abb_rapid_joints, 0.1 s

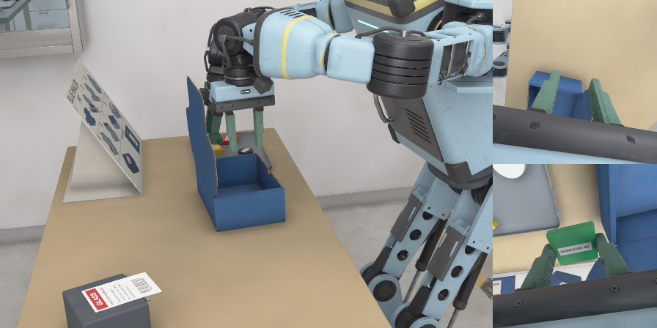R joints 99 41 -85 110 67 -86 70, 507 -175 923, 24 -1 -97, 2 100 -1, 54. L joints 118 43 -89 97 96 -96 -36, 514 231 1038, -1 1 -100, 100 0 -1, 39. Torso joints 448. Base. Camera 809 1463 1487, -22 -91 -36, -97 25 -5
T_ROB_R: MoveAbsJ [98.9,40.9,-84.5,109.5,66.9,-85.9,69.7], vmax, fine, tool0;
T_ROB_R: g_MoveTo 53.7;
T_ROB_L: MoveAbsJ [118.3,43.3,-88.8,96.6,95.8,-95.7,-36.4], vmax, fine, tool0;
T_ROB_L: g_MoveTo 39.1;
Set_torso [448.4];
Set_base [0.0,0.0,0.0];

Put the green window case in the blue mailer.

T_ROB_R: MoveAbsJ [99.6,32.6,-84.9,105.7,66.3,-87.5,73.5], vmax, fine, tool0;
T_ROB_R: g_MoveTo 39.1;
T_ROB_L: MoveAbsJ [118.4,43.3,-88.8,96.6,95.8,-95.8,-36.3], vmax, fine, tool0;
Set_base [0.2,-0.2,0.0];
